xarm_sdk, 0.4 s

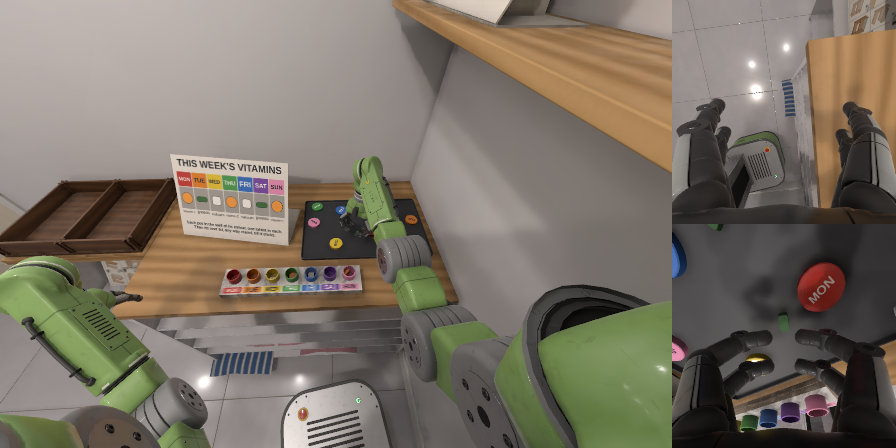R 614 -187 40, -13 12 -98, -67 -75 0, 22, tips 18 -19 130, 18 19 131, -18 19 131, -18 -19 130. L 383 503 113, 8 27 -96, 96 -29 0, 126, tips 18 74 147, 18 -74 147, -18 -74 147, -18 74 147. Base. Camera 110 -14 699, 64 -12 -76, -19 -98 0
right.set_servo_cartesian([613.7, -186.9, 40.4, -179.8, 10.3, -41.7])
right.set_gripper_position(145)
right.move_thumb(18.4, -18.6, 130.2)
right.move_index(18.4, 19.0, 130.7)
right.move_middle(-18.4, 19.2, 130.5)
right.move_ring(-18.4, -19.0, 130.4)
left.set_servo_cartesian([383.4, 503.2, 112.8, -180.0, -16.1, 73.3])
left.set_gripper_position(850)
left.move_thumb(18.4, 74.0, 146.6)
left.move_index(18.4, -74.1, 146.5)
left.move_middle(-18.4, -74.1, 146.5)
left.move_ring(-18.4, 74.1, 146.5)
base.move(0.0, 0.0, 0.0)

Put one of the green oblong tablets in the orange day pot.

right.set_servo_cartesian([612.9, -185.1, 30.4, -179.8, 10.3, -43.8])
right.set_gripper_position(146)
right.move_thumb(18.4, -19.1, 130.1)
right.move_index(18.4, 19.2, 130.8)
right.move_middle(-18.4, 19.4, 130.6)
right.move_ring(-18.4, -18.5, 131.0)
left.set_servo_cartesian([383.2, 502.9, 113.1, -180.1, -16.2, 73.3])
base.move(-0.1, 0.0, 0.0)
